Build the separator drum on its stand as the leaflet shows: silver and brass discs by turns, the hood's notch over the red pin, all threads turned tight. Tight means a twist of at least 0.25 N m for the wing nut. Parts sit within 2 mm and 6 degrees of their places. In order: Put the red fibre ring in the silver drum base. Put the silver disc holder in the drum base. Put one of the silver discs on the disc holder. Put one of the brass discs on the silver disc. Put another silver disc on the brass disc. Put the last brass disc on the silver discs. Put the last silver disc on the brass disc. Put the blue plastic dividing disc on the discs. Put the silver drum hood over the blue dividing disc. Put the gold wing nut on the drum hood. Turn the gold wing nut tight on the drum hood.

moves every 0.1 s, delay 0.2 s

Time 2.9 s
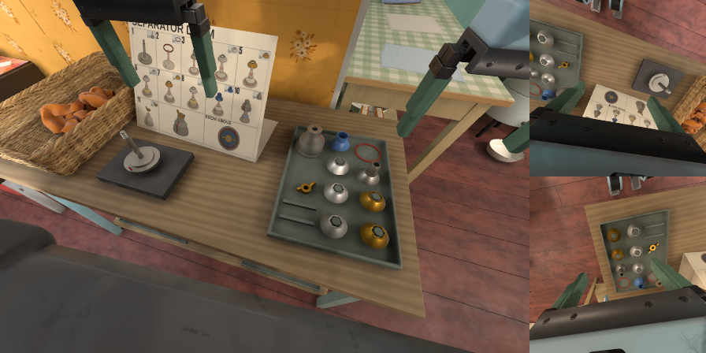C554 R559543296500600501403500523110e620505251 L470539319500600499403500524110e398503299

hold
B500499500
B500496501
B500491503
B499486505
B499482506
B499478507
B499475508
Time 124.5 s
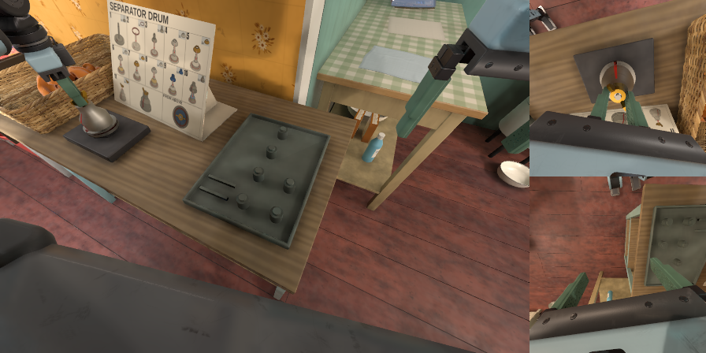C554 R559543297500600500403500523110e620505251 L382578372500600500450500587028e381533295

L500500500500526500500
L500500500500526500500
L500500500500527500500
L500500500500527500500
Re500500500 L500500500500527501500e500497500
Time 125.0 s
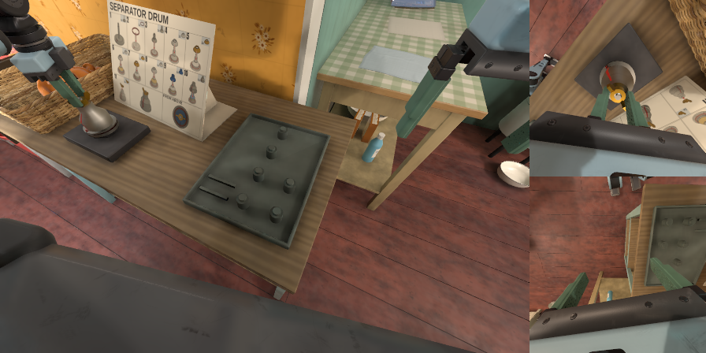C554 R559543297500600500403500523110e620505251 L382578372501600500498500600028e381534295

L500500500500527501500
L501500500500527500500
L501500500499527500500
L500500500500493500500
hold
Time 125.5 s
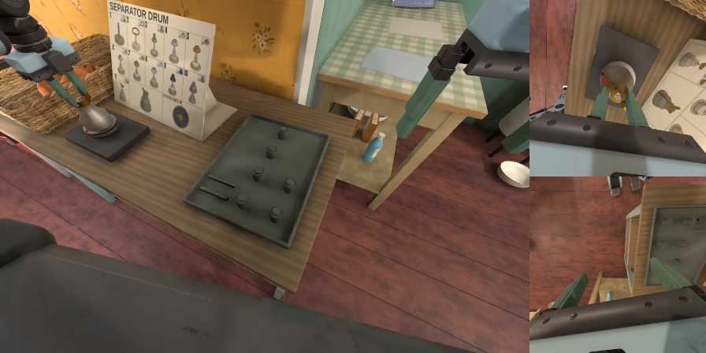C554 R559543297500600500403500523110e620505251 L382578372500600500545500590029e381533296

hold
hold
hold
L500500500500501500512
L500497500500501500520
L500485500
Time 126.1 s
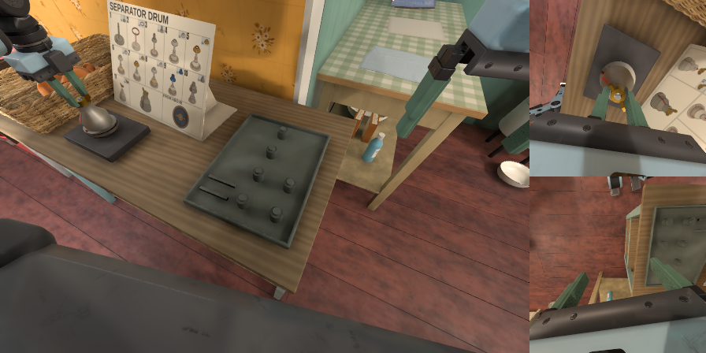C554 R559543297500600500403500523110e620505251 L382578372500600500531500595029e381534295

L500471499500500500528
L497460494
L493456487500499500523e496481492
L487462475
L483471466499500500505
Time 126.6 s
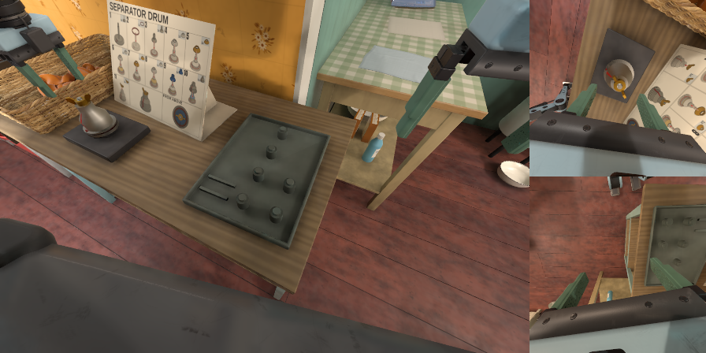C554 R559543297500600500403500523110e620505251 L381562369500600501531499595085e381527294

L484482469
L490489478
L495495489
hold
L500500500
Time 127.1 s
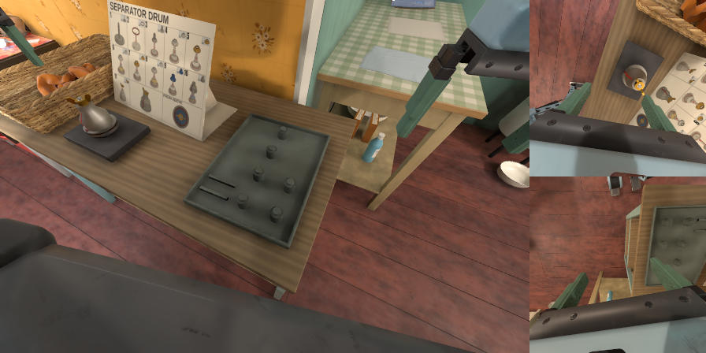C554 R559543297500600500403500523110e620505251 L374553356500600500531500595090e372526285

hold
hold
hold
hold
hold
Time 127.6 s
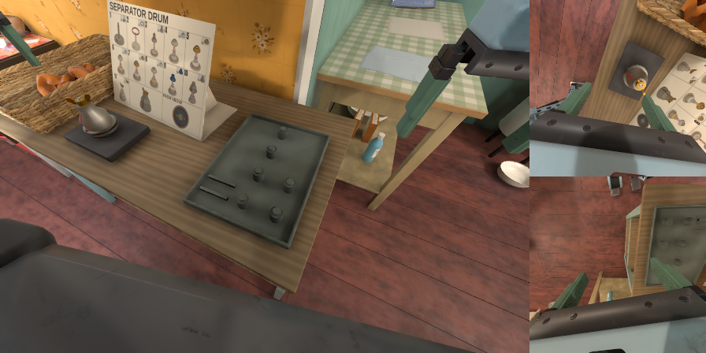C554 R559543297500600500403500523110e620505251 L374553356500600500531500595090e372526285

hold
hold
hold
hold
hold
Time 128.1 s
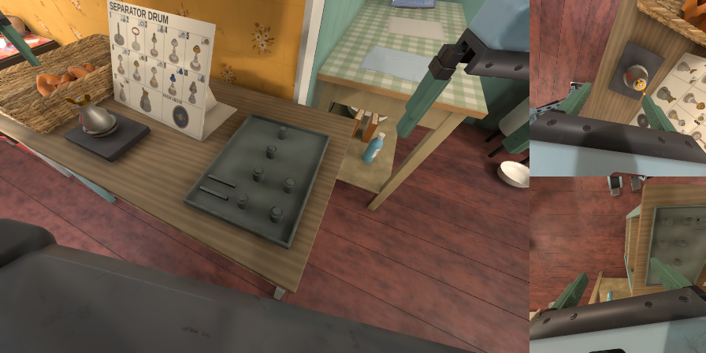C554 R559543297500600500403500523110e620505251 L374553356500600500531500595090e372526285

done
